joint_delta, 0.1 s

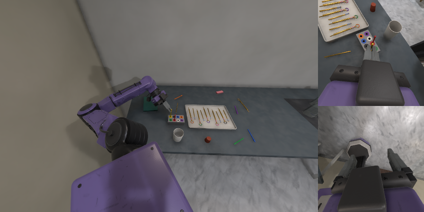R joints 170 -17 -22 117 42 -72 -11, 415 -321 1025, 0 0 -100, 0 -100 0, 94. L joints 124 128 59 114 -31 -97 -47, 341 421 889, 32 -71 -63, -91 -41 0, 4. Torso joints 686. Base. Head 63 48. Camera 87 70 1400, 31 60 -74, 89 -46 0

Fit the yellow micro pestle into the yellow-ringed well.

L504503482494488511483496
